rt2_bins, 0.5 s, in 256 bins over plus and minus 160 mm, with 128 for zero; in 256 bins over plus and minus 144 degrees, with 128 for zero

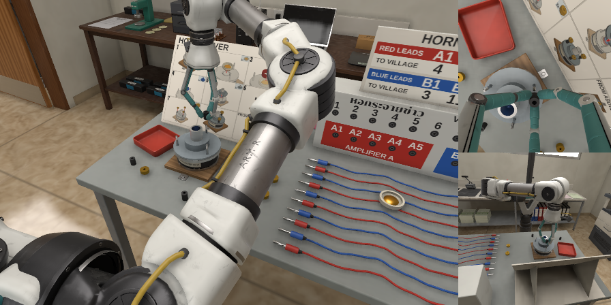R 679 -34 952, 0 0 -100, 38 -92 0, 11, tips 0 -11 199, 10 6 199, -11 6 199. Base. Camera 0 -333 1385, 75 25 -61, 32 -95 0

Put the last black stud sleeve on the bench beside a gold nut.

0 119 51 152 128 128 125 255 128 128 128 128 128 128 128 128 128 128 128 128
